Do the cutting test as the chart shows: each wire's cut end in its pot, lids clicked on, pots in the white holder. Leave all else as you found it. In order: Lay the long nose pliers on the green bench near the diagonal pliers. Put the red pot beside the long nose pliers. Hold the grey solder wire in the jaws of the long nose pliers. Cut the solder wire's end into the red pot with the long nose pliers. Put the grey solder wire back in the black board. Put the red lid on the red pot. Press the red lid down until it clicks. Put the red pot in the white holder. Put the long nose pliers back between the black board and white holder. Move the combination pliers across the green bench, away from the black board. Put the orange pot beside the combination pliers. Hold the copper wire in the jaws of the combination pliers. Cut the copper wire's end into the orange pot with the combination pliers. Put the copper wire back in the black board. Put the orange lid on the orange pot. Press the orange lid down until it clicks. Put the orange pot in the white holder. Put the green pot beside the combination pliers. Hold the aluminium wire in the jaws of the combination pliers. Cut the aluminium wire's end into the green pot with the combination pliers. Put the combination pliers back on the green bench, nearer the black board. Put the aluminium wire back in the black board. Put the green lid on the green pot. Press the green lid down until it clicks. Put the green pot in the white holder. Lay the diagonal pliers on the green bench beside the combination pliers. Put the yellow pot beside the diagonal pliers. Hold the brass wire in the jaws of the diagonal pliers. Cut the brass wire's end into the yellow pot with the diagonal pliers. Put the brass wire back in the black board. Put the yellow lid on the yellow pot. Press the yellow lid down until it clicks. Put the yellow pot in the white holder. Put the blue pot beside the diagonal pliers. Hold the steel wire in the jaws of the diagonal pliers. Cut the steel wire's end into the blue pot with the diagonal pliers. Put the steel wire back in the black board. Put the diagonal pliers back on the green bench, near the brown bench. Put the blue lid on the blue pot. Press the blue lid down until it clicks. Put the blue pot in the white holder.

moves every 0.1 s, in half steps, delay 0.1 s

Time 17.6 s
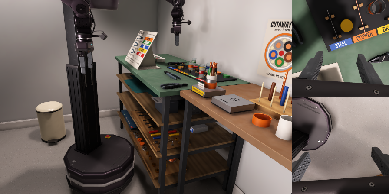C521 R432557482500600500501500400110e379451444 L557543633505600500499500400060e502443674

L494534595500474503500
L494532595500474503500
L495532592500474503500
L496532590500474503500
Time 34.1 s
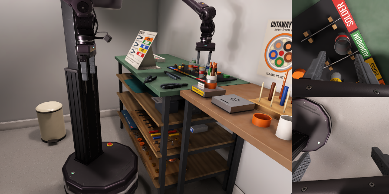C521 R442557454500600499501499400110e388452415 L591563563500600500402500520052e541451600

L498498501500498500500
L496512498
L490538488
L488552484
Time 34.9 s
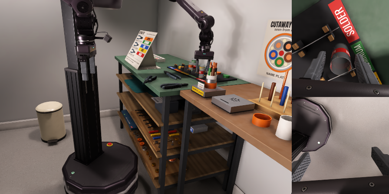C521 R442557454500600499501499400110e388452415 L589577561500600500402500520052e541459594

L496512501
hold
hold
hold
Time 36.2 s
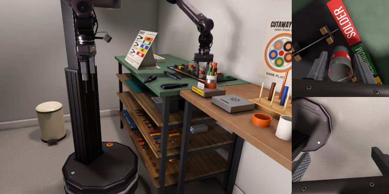C521 R442557454500600499501499400110e388452415 L589580561500600500402500520046e540461592

L496500501
L497498503499500498497
hold
L498498501500500500497
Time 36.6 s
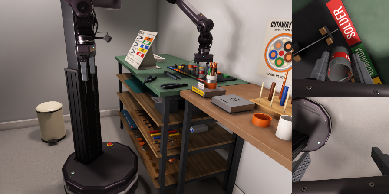C521 R442557454500600499501499400110e388452415 L589580561501600500402501520040e540462592

hold
L498498501500500500497
hold
L497498503500500500497
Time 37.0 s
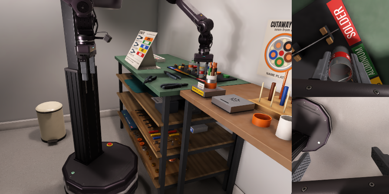C521 R442557454500600499501499400110e388452415 L589580561500600500402500520034e540462592

hold
L498498501500500500497
L497498500500500500497
L497498500500500500497
L498498501500500500497
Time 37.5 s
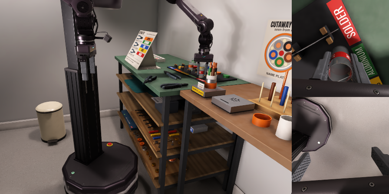C521 R442557454500600499501499400110e388452415 L589580561500600500402500520033e540462592

L498498501500500500497
L496498501500500500497
L496498501500500500497
L498492501500500500497
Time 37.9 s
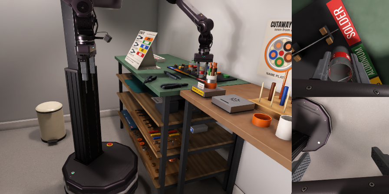C521 R442557454500600499501499400110e388452415 L589580561500600500402500520033e540462592

R497500500501500502500 L498464501500500500497
R495500497501498502500 L494434500499500498497
L474418491499500498497e506442540
L448422479500500500497e500448540
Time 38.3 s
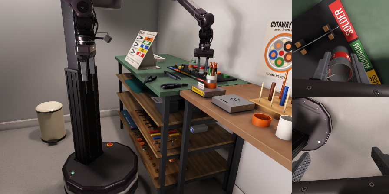C521 R442557453499600500502500400110e388452415 L588570560501600500402501520033e541457596

L423448469501500502497e496470530
L408478461501500502497
L401496456500500500497
L400500454
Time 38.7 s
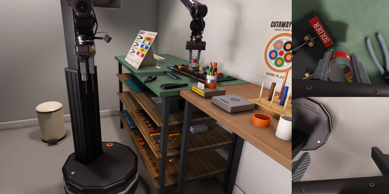C521 R441557453500600500502500400110e388452415 L571561552501600500402501520033e540449605

L400500454
L401498456e506504479
L400498457
L400498457
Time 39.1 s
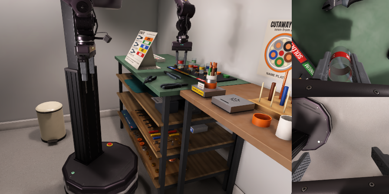C521 R441557453499600500502500400110e388452415 L549561542501600500402501520033e540450604

R498498501 L401500456
L403500457
L416498464
L435500474e503512458
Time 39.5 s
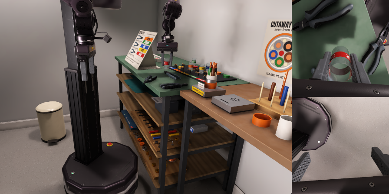C521 R441557453500600500502500400110e388452415 L528561532501600500402501520033e542454596

L464500486e503502473
L489500496498500501500
L498498501498500501497
L501498504500500500497
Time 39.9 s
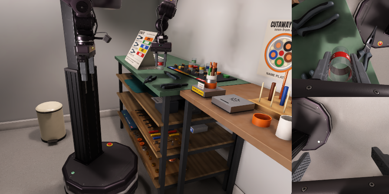C521 R441557453500600500502500400110e388452415 L522561529501600500402501520033e542455590

L500498503500500500497
L498500501500500500497
L498500501500500500497
L498500504500500500497
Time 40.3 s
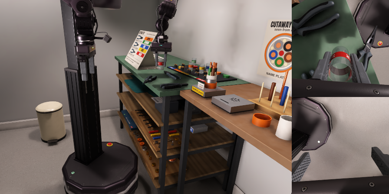C521 R441557453500600500502500400110e388452415 L522561529501600500402501519033e542455590

L498498504500500500497
L500498503500500500497
L498498501500500500497
L498500501500500500497
L498514501498500501497
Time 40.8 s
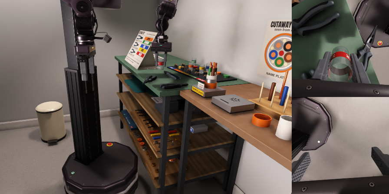C521 R441557453500600500502500400110e388452415 L522561529500600500402500519033e542455590

L498540501498500501497
L498554504500500500497
L497554503500500500497
L498550501499500498497
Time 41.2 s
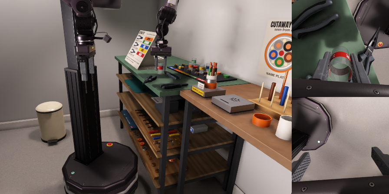C521 R441557453500600500502500400110e388452415 L521568529500600500402500519033e541459589

L497544503499498498497
L497540503500500500497
L498536501e497514487
L500526503498500501497e498508489
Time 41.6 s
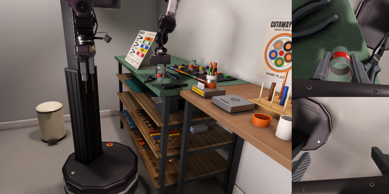C521 R441557453500600500502500400110e388452415 L521579529500600500402500519033e540465586

L500512503500500500497e499504496
L498502501499500498500
hold
hold
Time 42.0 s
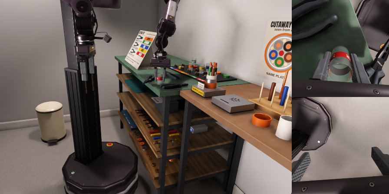C521 R441557453500600500502500400110e388452415 L521582529500600500402500519033e539466585

L500500503500500500519
hold
hold
hold
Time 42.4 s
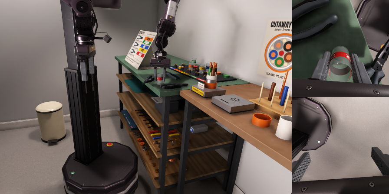C521 R441557453500600500502500400110e388452415 L521583529500600500402500519043e539466585

hold
hold
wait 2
L498480501
L498448501
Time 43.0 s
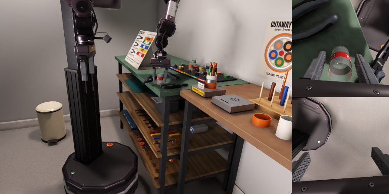C521 R441557453500600500502500400110e388452415 L521583529500600500402500519052e539467585

L500424503
L500414503e512452516
L500430503
L500468503
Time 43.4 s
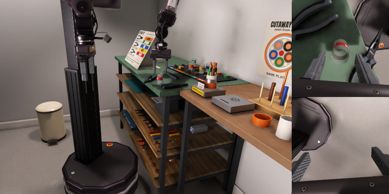C521 R441557453500600500502500400110e388452415 L521568529500600499402501519052e541459589

L498494501
hold
hold
hold
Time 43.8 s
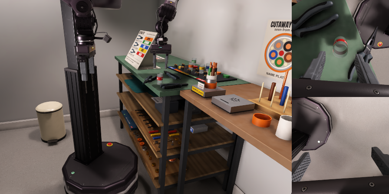C521 R441557453499600500502500400110e388452415 L521564529500600500402500519052e542457590

hold
B500500503
B500499510
B500498518
B501498525
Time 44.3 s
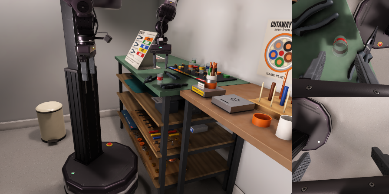C521 R442557453500600500503500400110e389452414 L521564530500600500402500518052e541457591

B501498531
B501498537
B501497543
B501496550
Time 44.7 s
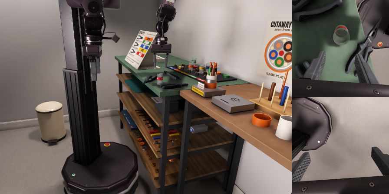C521 R450557454500600500512500401110e401452411 L522564538500600500400500509052e536457600

B501496555
B501496560
B501496565
B501495569
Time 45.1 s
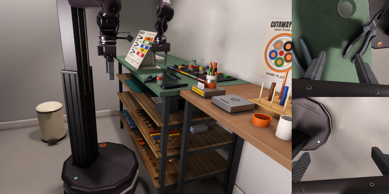C521 R464557458500600500529500404110e423452407 L521564552500600500400500492052e524457616

B501495572
B501495576
B502495579
B502494580
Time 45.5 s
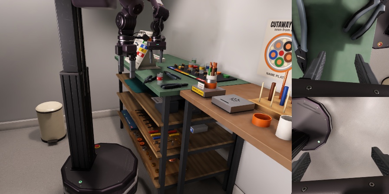C521 R482557467500600500549500413110e453452407 L516564571500600500405500470052e505457634

B502494581
B501494582
B501495583
B502495582
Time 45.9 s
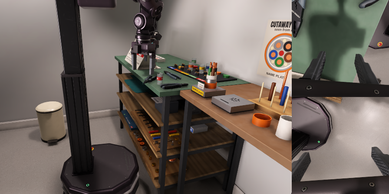C521 R499557480500600500569500428110e485452416 L506564590500600500415500447052e479457649

B502494581
B502494579
B501495577
B501495574
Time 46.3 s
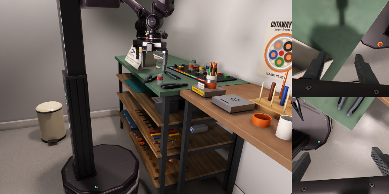C521 R511557498500600500585500448110e515452433 L491564606500600500431500428052e450457656

B501495570
B502495566
B502496562
B501496557
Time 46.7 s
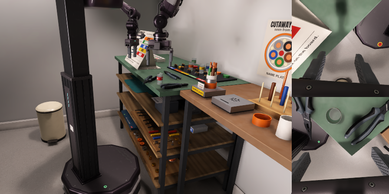C521 R518557516500600500595500468110e536452452 L475564617501600500448500414052e425457657

B501497551
B501497545
B500497540
B500497534
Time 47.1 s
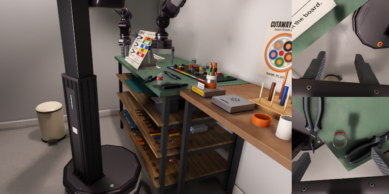C521 R521557530500600499599500483110e549452470 L462564622500600500463500407052e406457654

B500498527
B501499519
B500499512
B500500505
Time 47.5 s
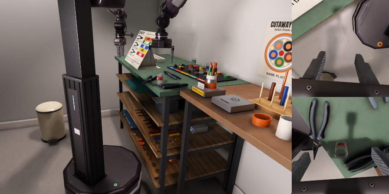C521 R522557537500600500600500492110e555452480 L455564624500600500471500404052e396457651

hold
hold
hold
hold
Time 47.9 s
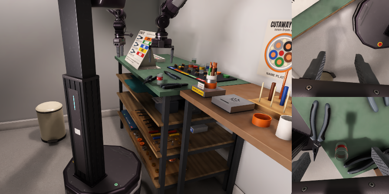C521 R522557538500600500600500493110e555452481 L454564624500600500472500404052e395457650

R525502505500516500460 L466496495500484500500
R554504511500530500460 L434490491500468500500
R572504517500534500460 L412488486500462500500
R582504519500536500500 L401486483500460500500
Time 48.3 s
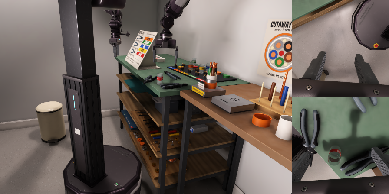C521 R530558540500600499598500478110e555451480 L445562623500600500487500401052e388456650

R591506520502536499500 L395486482500462500500
R591506520502534499460 L396486484500462500500
R591506520500534500460 L399488484500462500500
R591508520500536500463 L402488484500462500500
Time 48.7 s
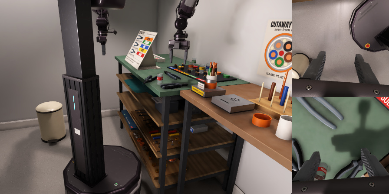C521 R550560544499600500588500453070e555450481 L422559619500600501517500402052e364454644

R592506521500536497500 L413488485498462501500
R591506520499534498500 L434490488498464501500
R592506518500534500500 L464496494500478500500
R592508518502534499500 L487500498
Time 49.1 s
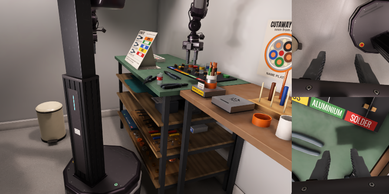C521 R571561549499600500572500431036e557453487 L406557617500600500543500410052e344449631

R592508518502534499500
R588506519500536500500e512514553
R574504515499536498500
R554502511500532497500
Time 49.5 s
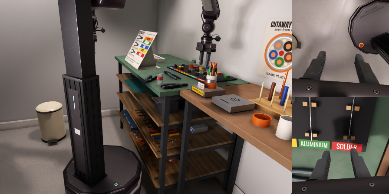C521 R591563554499600500551501414036e559457496 L405557617500600500544500410052e342449629

R527500503500520497500
hold
hold
R499498498500500500500
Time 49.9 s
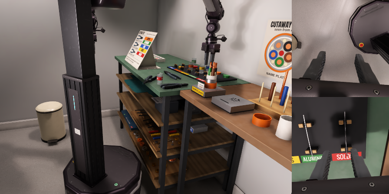C521 R596564555500600500540500408036e560458501 L405557617500600500544500410052e342449629

hold
hold
hold
R497498497
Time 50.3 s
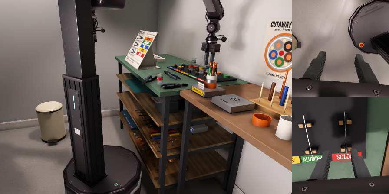C521 R596564555500600500540500408036e560458501 L405557617500600500544500410052e342449629

R507512496500500500476
R525538495
R530556495
R526556496502502499500
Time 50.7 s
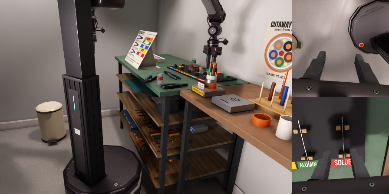C521 R600569554500600500540500408026e560460504 L405557617500600500544500410052e342449629

R516550497
R505544496
R499530498
R497512497
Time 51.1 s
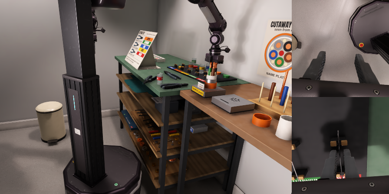C521 R603581554500600500539500408012e558467512 L405557617500600500544500410052e342449629

R499500498
hold
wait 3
R497496500
hold
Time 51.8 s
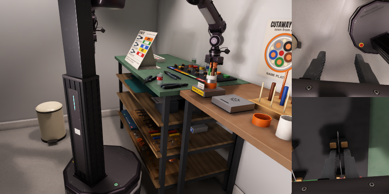C521 R603582554500600500539500408012e558469513 L405557617500600500544500410052e342449629

hold
hold
R497498500500500500497
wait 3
R497498497500500500497
